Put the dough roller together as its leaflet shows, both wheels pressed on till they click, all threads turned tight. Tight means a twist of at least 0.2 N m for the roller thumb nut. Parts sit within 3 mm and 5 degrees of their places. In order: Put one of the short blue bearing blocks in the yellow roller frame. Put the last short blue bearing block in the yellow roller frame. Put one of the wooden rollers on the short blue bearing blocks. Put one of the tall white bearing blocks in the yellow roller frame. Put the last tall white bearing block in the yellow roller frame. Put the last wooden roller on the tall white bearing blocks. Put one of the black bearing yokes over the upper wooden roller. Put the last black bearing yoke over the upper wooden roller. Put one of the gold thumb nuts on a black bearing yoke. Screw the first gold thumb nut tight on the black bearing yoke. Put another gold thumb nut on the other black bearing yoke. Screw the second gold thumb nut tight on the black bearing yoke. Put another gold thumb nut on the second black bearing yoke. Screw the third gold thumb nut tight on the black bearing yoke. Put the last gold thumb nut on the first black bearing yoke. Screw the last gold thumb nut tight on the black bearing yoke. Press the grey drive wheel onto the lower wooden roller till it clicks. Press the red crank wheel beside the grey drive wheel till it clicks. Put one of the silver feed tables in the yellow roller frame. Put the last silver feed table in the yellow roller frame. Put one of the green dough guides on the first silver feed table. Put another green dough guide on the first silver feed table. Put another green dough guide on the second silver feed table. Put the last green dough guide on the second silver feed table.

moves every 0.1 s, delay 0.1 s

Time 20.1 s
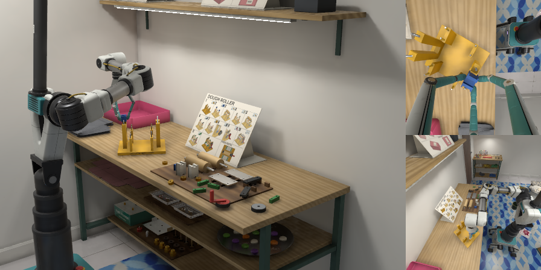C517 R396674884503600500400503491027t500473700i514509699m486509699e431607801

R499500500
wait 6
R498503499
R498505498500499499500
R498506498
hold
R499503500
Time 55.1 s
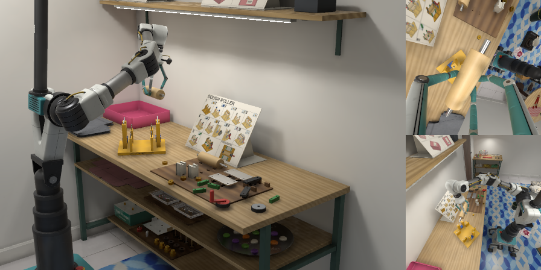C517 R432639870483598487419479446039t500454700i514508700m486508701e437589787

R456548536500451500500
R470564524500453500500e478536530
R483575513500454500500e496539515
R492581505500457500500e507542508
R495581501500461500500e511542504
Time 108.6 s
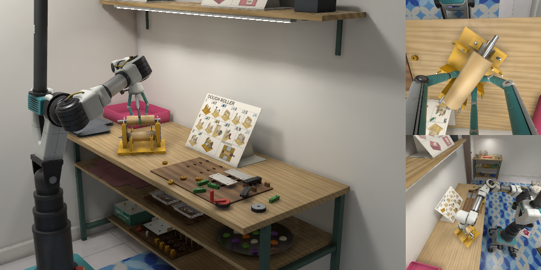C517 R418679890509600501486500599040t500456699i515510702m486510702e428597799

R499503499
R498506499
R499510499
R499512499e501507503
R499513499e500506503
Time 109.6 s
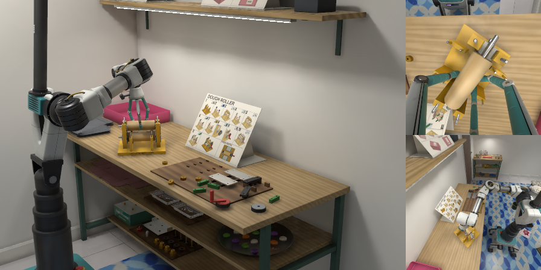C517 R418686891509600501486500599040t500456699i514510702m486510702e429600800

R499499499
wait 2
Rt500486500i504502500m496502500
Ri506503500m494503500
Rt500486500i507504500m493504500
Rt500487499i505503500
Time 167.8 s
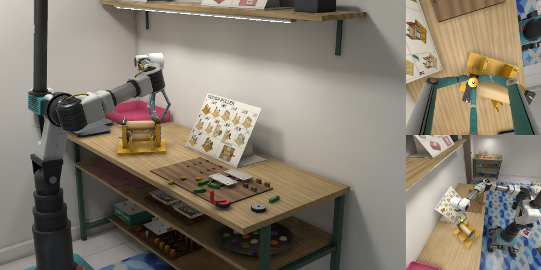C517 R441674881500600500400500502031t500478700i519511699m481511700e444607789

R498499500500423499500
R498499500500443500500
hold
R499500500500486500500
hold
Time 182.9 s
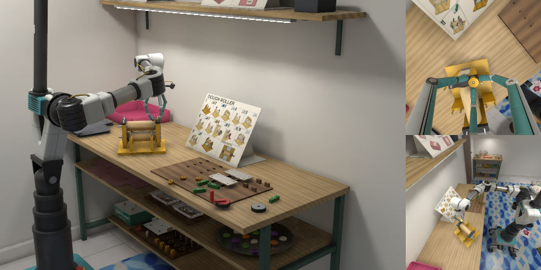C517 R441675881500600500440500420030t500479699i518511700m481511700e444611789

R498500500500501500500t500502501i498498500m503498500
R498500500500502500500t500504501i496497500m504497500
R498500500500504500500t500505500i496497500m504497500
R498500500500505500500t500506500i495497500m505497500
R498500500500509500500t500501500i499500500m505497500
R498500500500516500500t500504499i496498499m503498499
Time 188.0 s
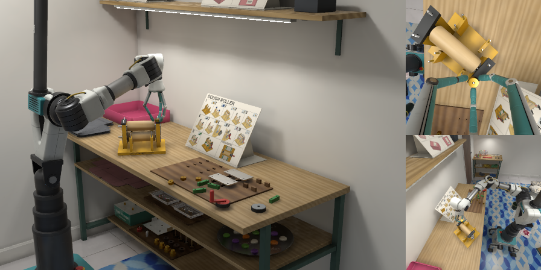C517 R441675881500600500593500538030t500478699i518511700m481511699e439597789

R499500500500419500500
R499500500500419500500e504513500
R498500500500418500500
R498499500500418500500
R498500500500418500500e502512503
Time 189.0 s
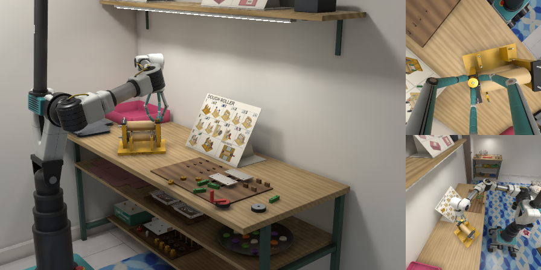C517 R441675881500600500415500552030t500478699i518511700m481511700e443607789

R498500500500419500500e500508502
R499500500500419500500
R499500500500418500500
R498500500500422500500e500508502
R499500500500443500500
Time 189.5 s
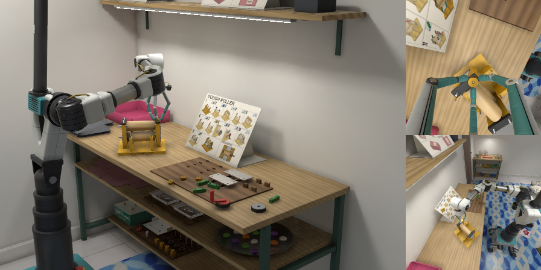C517 R441675881500600500415500448030t500478699i518511700m481511700e444610789

R498499500500467500500
R498499500
hold
hold
hold
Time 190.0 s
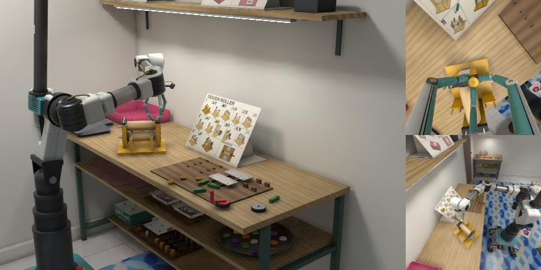C517 R441675881500600500441500419030t500478699i518511700m481511700e444611789

R499500500500501500500t500502500i497498500m502499500
R499501500500502500500t500504500i495497500m504498500
R499501500500504500500t500504500m504498500
R498500500500505499500t500504500i495497500m504498500
R498500500500509499500t500504500i500500499m501500500
R498500500500516500500t500502500i496498499m503498499
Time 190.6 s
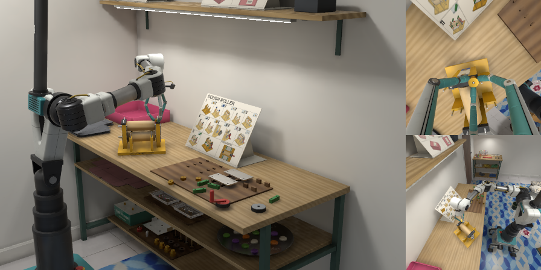C517 R441675881500600500439500421023t500482699i515509700m484509700e444611789

R498500500500534500500t500507497i488494495m510493496
R499500500500552500500t500512495i481490493m517489493e498495500
R499500500500565500500t500510496i484492494m513492495
R499499500500572500500i485493495
R498499499500575500500e498493500
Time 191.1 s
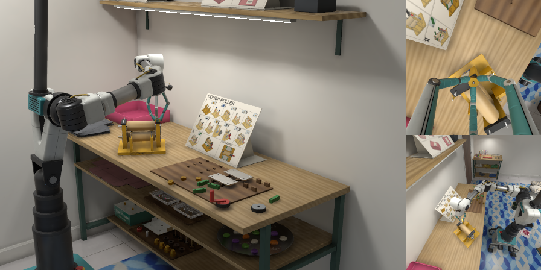C517 R441675881500600500409500458020t500484699i514508699m486508699e444610789

R498499499500576500500
R498499499500576500500t500510497i484492494m513493495
R498499500500576500500t500512496i483491493m516492494e497493500
R498499500500576500500t500513496i481490493m518491494
R498499500500576500500t500514495i480489492m519491493e495489502
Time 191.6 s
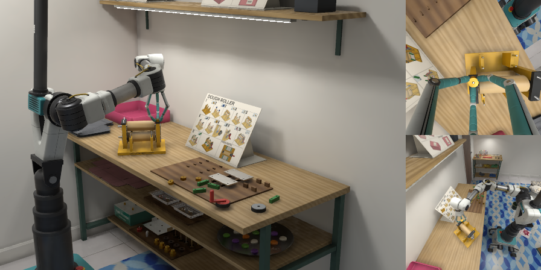C517 R441675881500600500417500556020t500484699i514508699m486508699e444607789

R498499500500576500500t500512496i482491493m516492494
R498499500500577500500t500514496i480490493m518491493
R497499500500577500500i480490492e495490501
R498499500500576500500
R497499500500576500500
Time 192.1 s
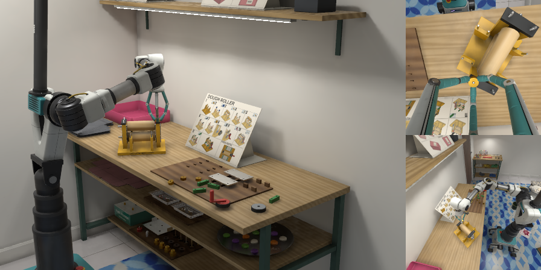C517 R441675881500600500505500600019t500484699i514508699m486508699e442603789

R498499500500576500500
R498499501500576500500e493489504
R498499501500576500500
R498499501500577500500e490485503
R498499501500577500500
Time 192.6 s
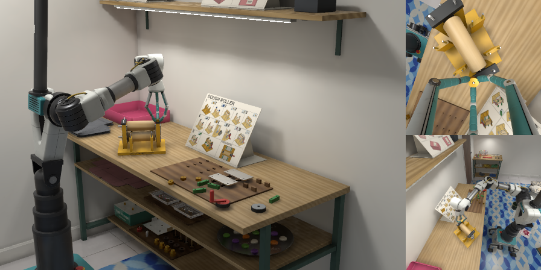C517 R441675881500600500588500547019t500484699i514508699m486508699e440598789

R499499501500577500500
R499499500500576500500e492489503
R499499500500576500500
R499499500500572499500e489487504
R499499500500554499500t500510497i482491494m515491494
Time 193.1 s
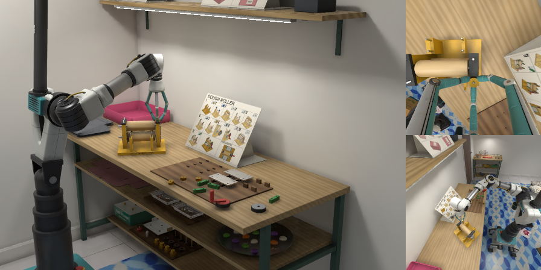C517 R441675881499600500585500448019t500485699i515508699m487509699e437593789

Rt500508497i485493495m512493495
hold
R499499500500505500500t500509497i482493494m513492495
Rt500511496i480492493m514490494
Rt500513496i478491492m516489493
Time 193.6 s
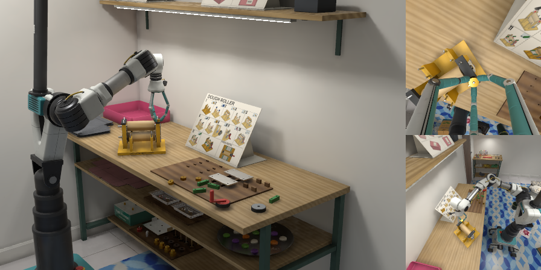C517 R441675881500600500553500415020t500484699i515507700m487509699e435590790

Rt500510497i483493494m513491495
R499498500500499500500t500503499i494498498m504497498
R499498500500498500500t500499500i501500500m500501500
R499498500500495500500t500498500i501501500m499501500
R499499500500492500500t500498500i502501500m499501500
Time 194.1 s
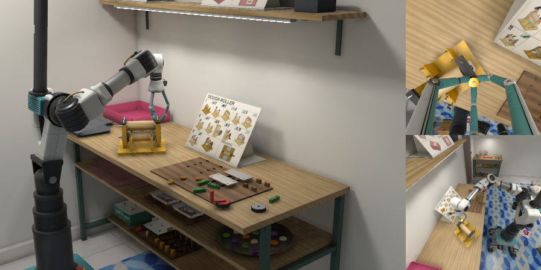C517 R441675881500600500553500415022t500483699i516508700m486510699e435590790

R499499500500484500500t500498500i502501500m499501500
R499500500500473500500t500498500i502501500m498501500
R498500500500455500500t500499500e505510500
R498500500500440500500
R498499500500429500500t500499500i501501500m499500500
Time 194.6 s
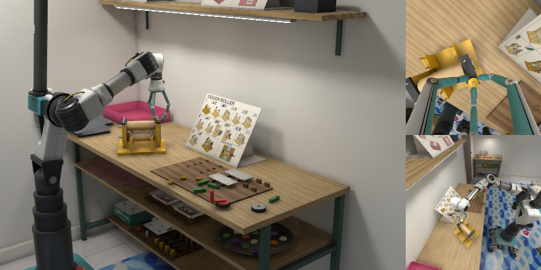C517 R441675881500600500574500433028t500480699i519509700m483511699e436592790

R498500500500424500500m499500500e507515500
R499500500500421500500i500501500m499500500
R498500500500420500500t500499501m499500500
R499500500500420500500e507517500
R499500500500424500500
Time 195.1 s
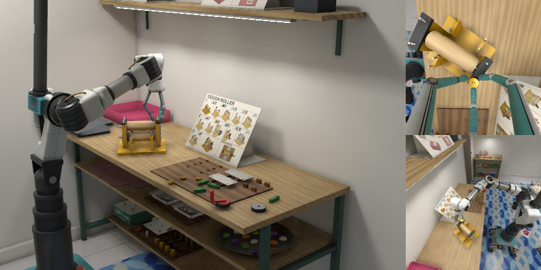C517 R441675881500600500596500527030t500479699i519511700m482511699e440597789

R499499500500445500500
R498499500500468500500
hold
hold
hold
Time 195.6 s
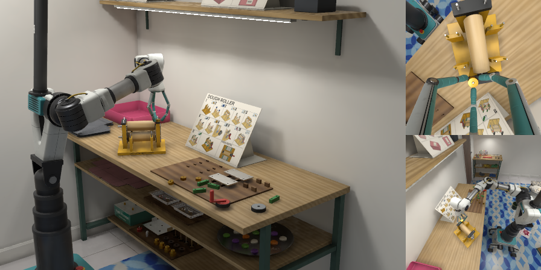C517 R441675881500600500557500582031t500478700i519511700m482511700e441601789

hold
Rt500503500i497498500m502498500
R499500500t500506500i495497500m504497500
Ri495497500m504497500
Rt500506500i495497500m504497500
Rt500505498i493496497m506497498
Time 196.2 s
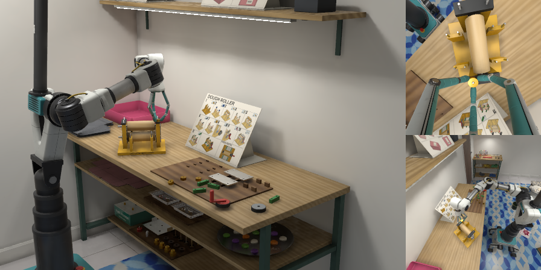C517 R441675881500600500556500583022t500483700i515508700m484509700e441601789

R498500500500501500500t500516494i480489491m519489492
Rt500526489i468482484m531482485
R499500500500502499500t500529488i464480482m535479482
R499499500500504499500
R499499500500506500500
R499499500500511500500i465483483m534478482e498497500
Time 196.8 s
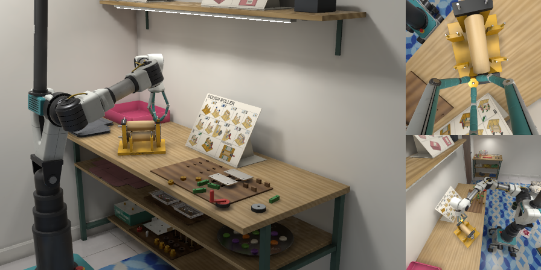C517 R441675881500600500558500582018t500485699i514506699m486509699e441601789

R499499500500517500500t500527489
R499499500500527500500i464484482m533477482
R499499500500536500500i463485482m532476482
R499499500500543500500i462487482m531475482e496494502
R499499500500548500500
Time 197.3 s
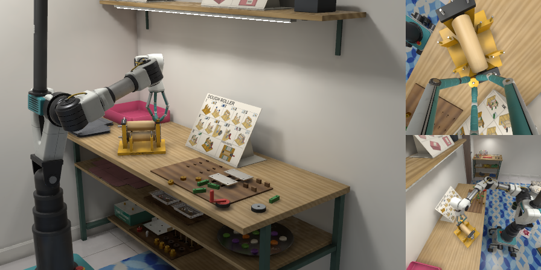C517 R441675881500600500577500564018t500486699i515504699m488510699e441600789

R499499500500550499500i461488482m530474482
R499499500500551500500e494492503
R499499501500545500500i459491482m528471483
R499499501500539500500i458493482m526468483
R499499501500530499500i457496482m524466483
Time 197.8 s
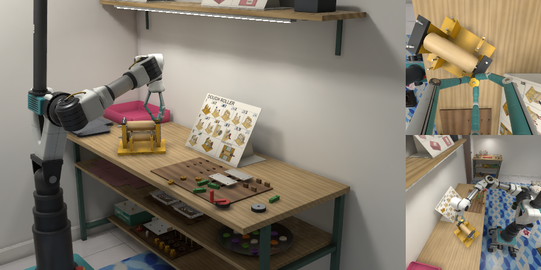C517 R441675881499600500600501505018t500486698i517501699m491513698e439596789

R499499501500524499500
R499499501500517499500t501527489i456498482m523464483
R499499501500513500500t501527489m521463483
R499499499500509500500t501528489i458498483m521461482
Rt501527489i461499484m522459481
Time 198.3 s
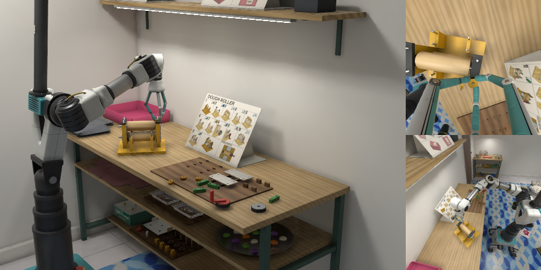C517 R441675882500600500596500473017t500486698i512503698m490514699e438595789

hold
Rt501527489i462501485m521457481
hold
Rt501528489i462502485
hold
Rt501527489i462502485
Rt501521492i472496489m521469486
Rt500507498i490500497m507490497
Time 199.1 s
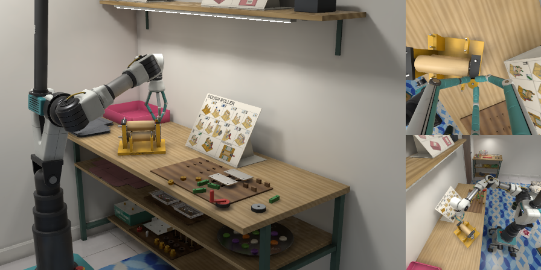C517 R441675882500600501595500469016t500485698i511504698m490514699e438594789

R497498497t500499500i501500500m500501500
Rt500499500m498500500
Rt500498500i500501500m497500500
Rt500498500i500502500m497500500
Rt500495500i504505500m494500500
Rt500492500i507508499m492499500
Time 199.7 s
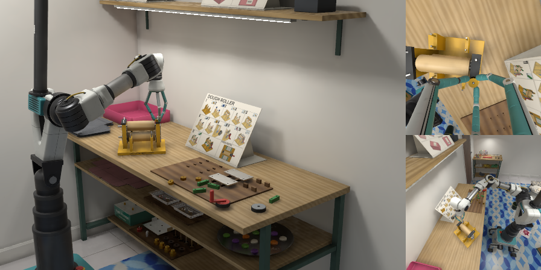C517 R441675881500600500595500468024t500482699i516505699m487516699e438594789

Rt500494501i507508500m493498501
Ri504504500m495498500
Rm498498500
Ri499499501
hold
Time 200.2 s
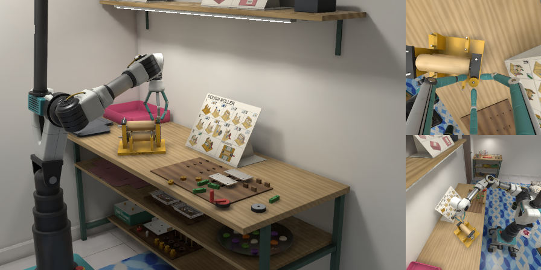C517 R441675881500600500595500469038t500475700i523513699m478513699e438594789

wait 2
R499493500
R499487500
R499482500
R499481498500498500500e496492500
R501481491500495500500
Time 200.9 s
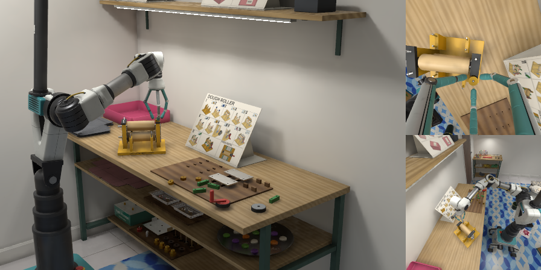C517 R441672881500600500595500469038t500475700i522512700m478513699e438593789

R504483480500491500500
R510493464500484500500
R517505449500477500500
R521516436500469500500e542501441
R523522429499463500500e542506435
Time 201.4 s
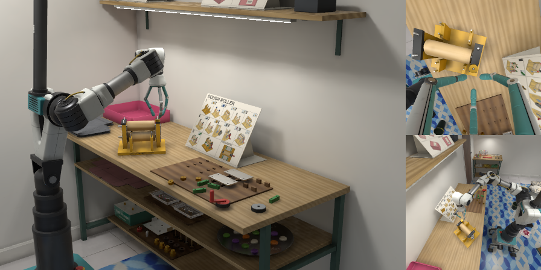C517 R444668872500600500599500483038t500475700i522512700m478513699e444589780

R523524425499457500500e540510430
R522525425499454500500e536514429
R522525426499452500500e532519430
R522525428499451500500e527522432
R522524429499451500500e522522430
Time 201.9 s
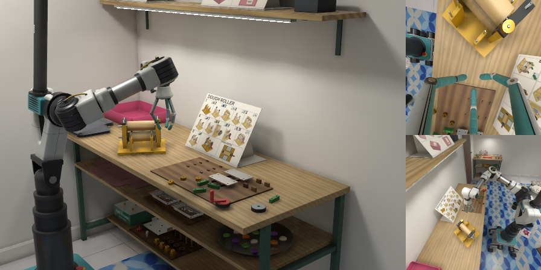C517 R454677844500600501592500539038t500475700i522512700m478513699e459592752

R522523430499451500500e517522430
R521523429499451500500e513525430
R521525428499451500500e508525428
R523526427499452500500e503526426
R524525425499453500500e498526426
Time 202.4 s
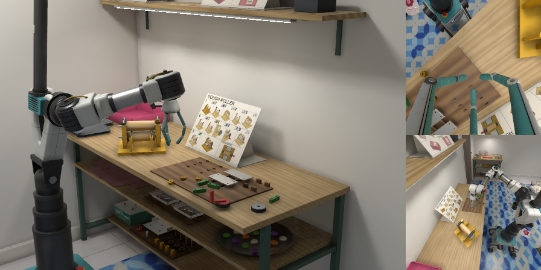C517 R463686816500600501548499588038t500475700i522512700m478513699e466601724

R523525424499456500500e493527426
R523525425499460500500e488527428
R521523432499467500500e486524436
R518522442499474500500e485523447
R512521460499483499500e488516462
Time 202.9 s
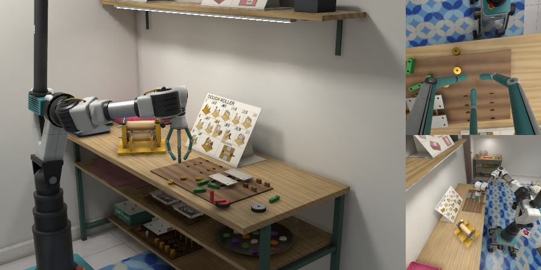C517 R473696786500600500493500600037t500475700i522512700m478513699e464611695

R506521475e493512479
R502515488500496499500e496508489
R500510496500498500500
hold
hold
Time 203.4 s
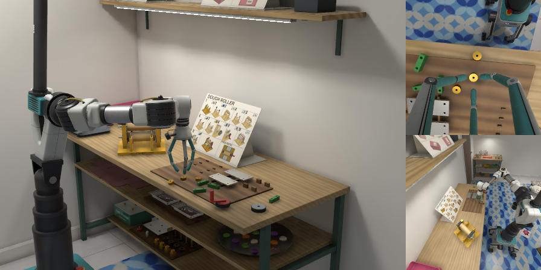C517 R476704775500600500477500597037t500475700i522512700m478513699e461616686

R498500500
hold
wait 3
R498507500
R498514500
R498520500
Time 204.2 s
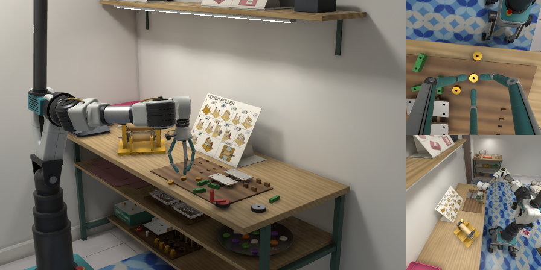C517 R476705775500600500477500597037t500475700i522512700m478513699e461616686

R499521501
R498516501
R498510500
hold
hold
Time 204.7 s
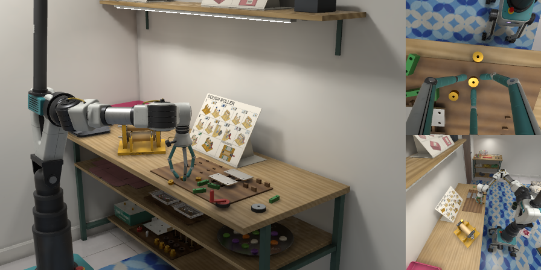C517 R476712775500600500477500597037t500475700i522512700m478513699e461619687

R499500500
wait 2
Rt500506500i495497500m504497500
hold
Rt500506500i495497500
Rt500506500i495497500m504498500
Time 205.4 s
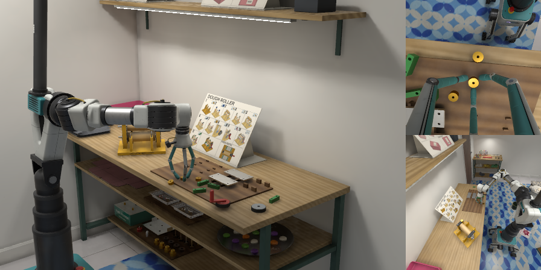C517 R476712775500600500477500597029t500480700i518510700m481511699e461619687

Rt500506500i495497500m504498500
Rt500506500i495497500
Rt500503499i495498498m503498499
Rt500507497i489494496m509494497
Rt500512495i484491493m514491494
